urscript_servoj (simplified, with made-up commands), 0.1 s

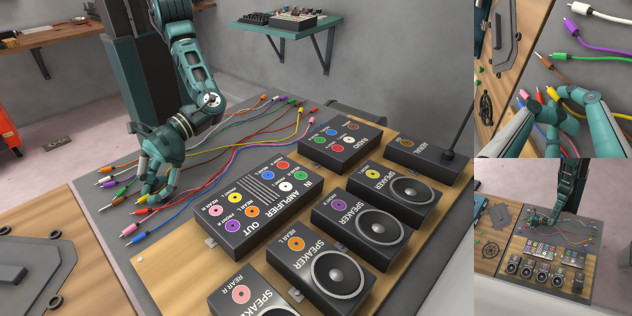R joints 16 2 53 -91 -72 -56, 313 -267 18, 0 -64 -76, 0 76 -64, 25, tips 0 30 106, 14 8 151, -14 8 151. Torso joints 833. Base. Camera 791 -368 436, -63 48 -61, 65 76 -8
servoj([0.2707, 0.0332, 0.9284, -1.5832, -1.2482, -0.9832])
rq_move(212)
set_thumb([0.000, 0.030, 0.106])
set_index([0.014, 0.008, 0.151])
set_middle([-0.014, 0.008, 0.151])
set_torso([0.833])
set_base([0.000, 0.000, 0.0000])

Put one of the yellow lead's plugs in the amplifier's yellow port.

servoj([0.2767, 0.0512, 0.8820, -1.5912, -1.2427, -0.9563])
rq_move(207)
set_thumb([0.000, 0.030, 0.107])
set_index([0.016, 0.009, 0.153])
set_middle([-0.016, 0.009, 0.153])
set_base([0.000, 0.000, -0.0001])
